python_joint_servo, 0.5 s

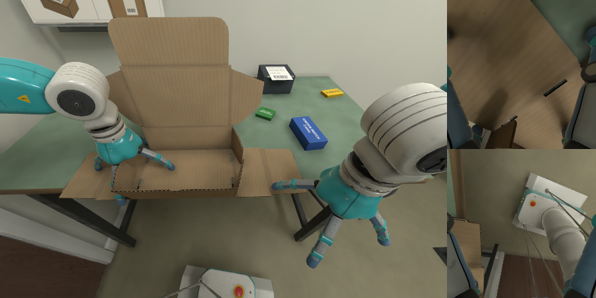R joints 65 40 -103 114 57 -63 -58, 298 -161 823, 0 0 -100, -91 42 0, 126, tips 0 -94 108, 95 0 109, 0 95 109, -95 0 109. L joints 37 51 -69 105 -126 73 70, 358 261 800, 1 0 -100, 99 15 1, 126, tips 0 86 115, 91 0 111, 0 -87 114, -89 0 112. Torso joints 550. Base. Head 8 48. Camera 152 11 1142, 66 9 -74, 14 -99 0
right.servo_j([1.142, 0.704, -1.801, 1.994, 0.998, -1.099, -1.013])
right.gripper.move(0.126)
right.move_thumb(0.000, -0.094, 0.108)
right.move_index(0.095, 0.000, 0.109)
right.move_middle(0.000, 0.095, 0.109)
right.move_ring(-0.095, 0.000, 0.109)
left.servo_j([0.651, 0.892, -1.205, 1.824, -2.202, 1.269, 1.230])
left.gripper.move(0.126)
left.move_thumb(0.000, 0.086, 0.115)
left.move_index(0.091, 0.000, 0.111)
left.move_middle(0.000, -0.087, 0.114)
left.move_ring(-0.089, 0.000, 0.112)
torso.move(0.550)
base.move(0.000, 0.000, 0.000)
head.move(0.140, 0.837)

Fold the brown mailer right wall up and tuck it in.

right.servo_j([1.030, 0.707, -1.821, 2.085, 0.842, -1.164, -0.763])
right.move_thumb(0.000, -0.103, 0.102)
right.move_index(0.103, 0.000, 0.101)
right.move_middle(0.000, 0.103, 0.101)
right.move_ring(-0.103, 0.000, 0.101)
left.servo_j([0.649, 0.875, -1.217, 1.794, -2.197, 1.261, 1.208])
left.move_thumb(0.000, 0.088, 0.114)
left.move_index(0.088, 0.000, 0.114)
left.move_ring(-0.087, 0.000, 0.114)
head.move(0.141, 0.836)
